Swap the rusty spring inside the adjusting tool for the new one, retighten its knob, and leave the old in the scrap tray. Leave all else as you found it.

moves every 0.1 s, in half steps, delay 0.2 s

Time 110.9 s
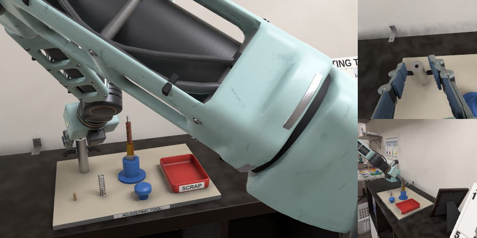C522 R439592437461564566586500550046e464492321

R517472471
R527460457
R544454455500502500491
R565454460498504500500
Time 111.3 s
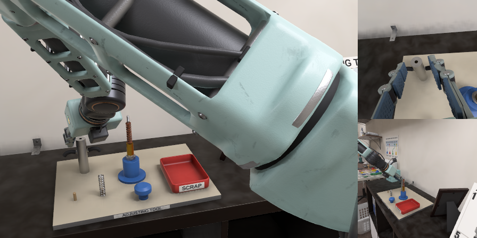C522 R442587432461564566586500550046e465489318

R582454469496504499500
R593454473496504499500
R588460476497504497500
R575466479497506497500
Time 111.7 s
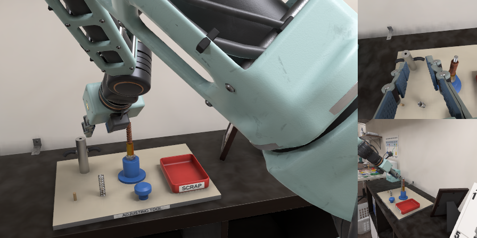C522 R457577424463565567588500548037e472476311

R561474486
R545482492
R526496502498502500500
R508506508
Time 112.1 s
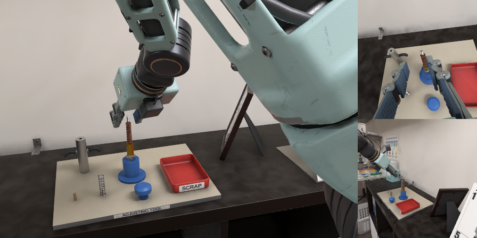C522 R472570420466566567589500546037e483465309

R500510510
hold
hold
hold
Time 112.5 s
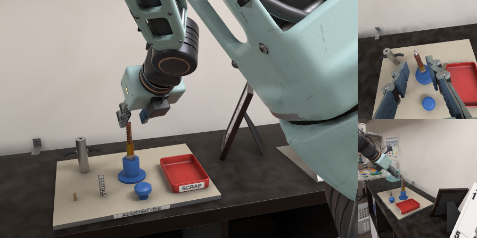C522 R474571421466567567589500545037e484465310

hold
R496506507
R492512515
R488520522
R488526526
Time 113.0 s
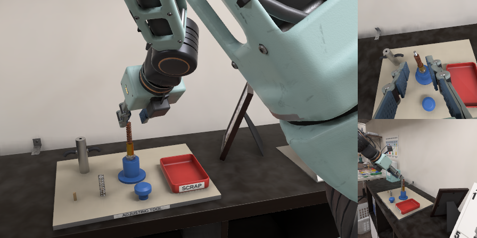C522 R474571422466566567589500545037e484466311

R487526528
R488524526e469536519
R491518520e474530512
R493512513502500499471e487516509
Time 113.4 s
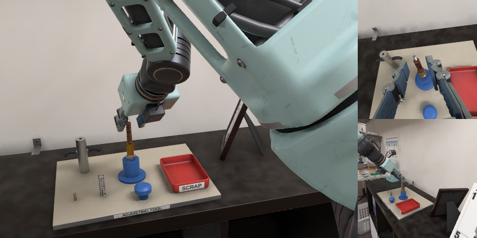C522 R471576427466567566589500545037e479471316

R496506507e495506505
Re497504503
hold
hold
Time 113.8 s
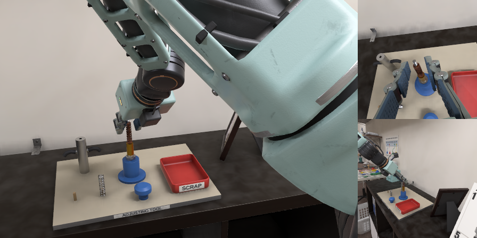C522 R470579431467566567589500545027e475476319

hold
hold
hold
R500488500
R500472500
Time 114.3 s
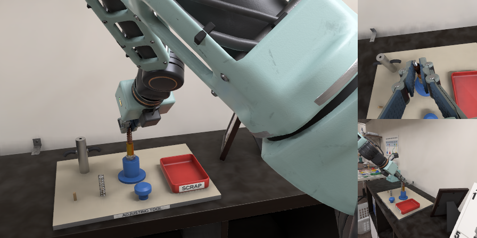C522 R469579431467566567589499545012e475476319

R500452500
R500438500
R502426499498502501500
R504426499
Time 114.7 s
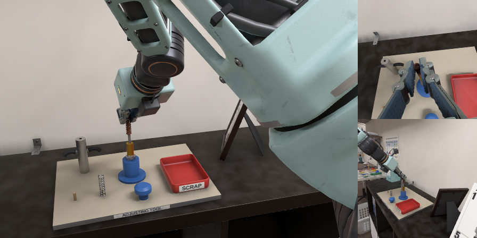C522 R469572431467566567589499545012e479471317

R515442499
R527464500500502500500e534476488
R549492500500504500500e511494497
R569516496500506500500e501502506
